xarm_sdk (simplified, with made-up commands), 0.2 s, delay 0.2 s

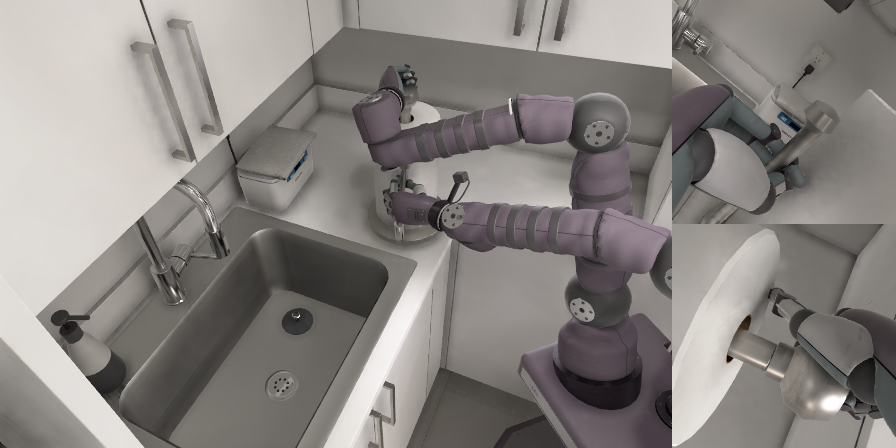R 211 -670 359, -93 -24 -29, 25 -97 0, 0, tips 71 109 89, 21 56 106, 5 54 106, -12 41 74, -28 40 60. L 301 -588 203, -22 -95 -22, -97 23 0, 0, tips 13 -49 135, 20 -35 138, 2 -44 141, -12 -46 134, -27 -58 120. Camera 663 267 975, -16 -70 -70, -95 31 -9
right.set_servo_cartesian([210.9, -669.6, 358.9, 179.8, 73.3, 14.4])
right.set_gripper_position(0)
right.move_thumb(71.5, 108.9, 88.8)
right.move_index(21.3, 56.3, 106.2)
right.move_middle(5.5, 54.2, 106.3)
right.move_ring(-11.6, 40.7, 73.9)
right.move_little(-28.3, 40.2, 59.9)
left.set_servo_cartesian([301.3, -587.8, 203.1, -179.2, -77.0, -103.9])
left.set_gripper_position(0)
left.move_thumb(12.7, -49.4, 134.5)
left.move_index(19.8, -35.4, 137.8)
left.move_middle(2.5, -43.9, 141.5)
left.move_ring(-12.1, -46.2, 133.8)
left.move_little(-26.6, -58.3, 119.5)

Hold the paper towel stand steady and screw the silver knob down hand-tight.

right.set_servo_cartesian([210.5, -670.3, 358.9, 180.1, 73.3, 14.7])
right.move_thumb(71.8, 109.2, 89.3)
right.move_index(21.3, 54.0, 103.7)
right.move_middle(5.5, 51.9, 103.2)
right.move_ring(-11.6, 40.7, 71.5)
right.move_little(-28.3, 40.2, 59.0)
left.set_servo_cartesian([300.5, -588.6, 202.2, -180.3, -76.8, -102.8])
left.move_thumb(23.7, -65.3, 126.6)
left.move_index(19.1, -32.3, 136.4)
left.move_middle(4.3, -35.2, 135.9)
left.move_ring(-11.9, -44.8, 133.0)
left.move_little(-26.0, -54.1, 118.4)
